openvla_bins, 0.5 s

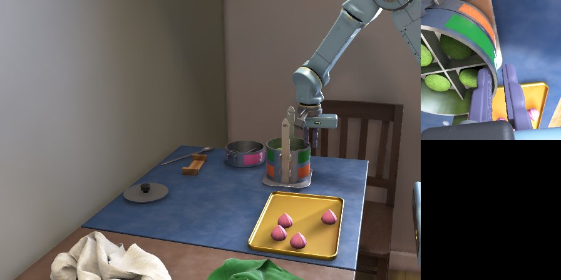R 287 9 1360, 3 95 32, 96 5 -26, 12. Camera 566, -4 -95 -32

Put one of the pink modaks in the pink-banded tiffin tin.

105 146 60 128 125 127 159
